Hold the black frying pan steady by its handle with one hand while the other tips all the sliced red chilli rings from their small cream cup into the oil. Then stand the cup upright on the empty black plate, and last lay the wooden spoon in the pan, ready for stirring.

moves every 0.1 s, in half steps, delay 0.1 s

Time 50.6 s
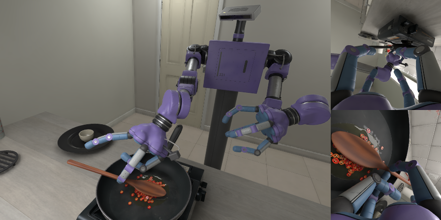C524 R471600348444572458417452527085t500535622i527501674m500639661r503501666 L562581383408540503532577445084t500552679i552500679m500449679r449500678

hold
hold
hold
hold
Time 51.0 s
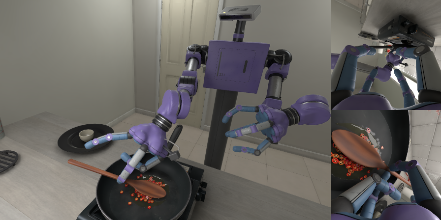C524 R471600348444572458417452527084t500535622i527500675m500639661r504500666 L562581383408540503532577445084t500552679i552500679m500449679r449500678

hold
hold
hold
hold
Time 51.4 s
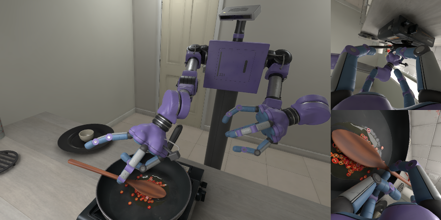C524 R471600348444572458417452527085t500535622i527500675m500639661r504500666 L562581383408540503532577445084t500552679i552500679m500449679r449500678

hold
hold
hold
hold
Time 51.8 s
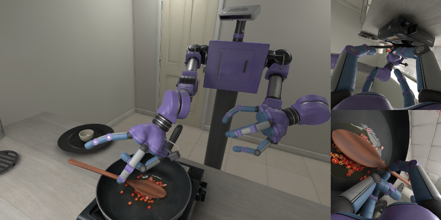C524 R471600348444572458417452527084t500535622i527500675m500639661r504500666 L562581383408540503532577445084t500552679i552500679m500449679r449500678

hold
hold
hold
hold
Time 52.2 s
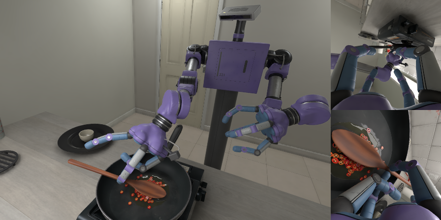C524 R471600348444572458417452527084t500535622i527500675m500639661r504500666 L562581383408540503532577445084t500552679i552500679m500449679r449500678

hold
Ri498500498r503500498
Ri507500499r506500497
Rr508499495
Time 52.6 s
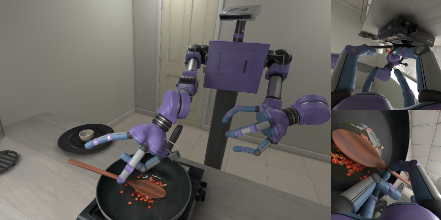C524 R471600348444572458417452527084t500535622i530501674m500639661r505500666 L562581383408540503532577445084t500552679i552500679m500449679r449500678

Ri507500499r508499495
Ri507500499r506499496
Ri507500498r502499498
Ri507500498r497500502
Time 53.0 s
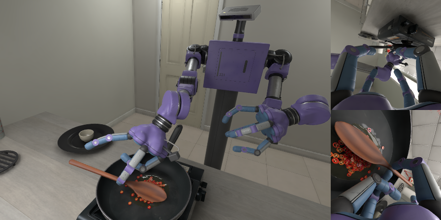C524 R471600348445572459417452527084t500535622i539500673m500639661r513499661 L562581383408540503532577445084t500552679i552500679m500449679r449500678

Ri511500501r495501503
Ri514500504
Ri509500503r497501502
Ri504500503r498500501
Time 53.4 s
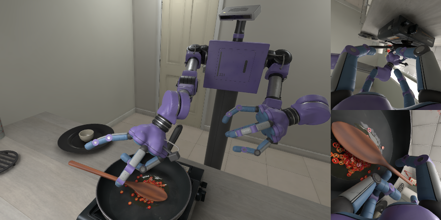C524 R471600348445572459417452527085t500535622i552500675m500639661r508500664 L562581383408540503532577445084t500552679i552500679m500449679r449500678

Ri502500503
hold
Ri502500502
hold
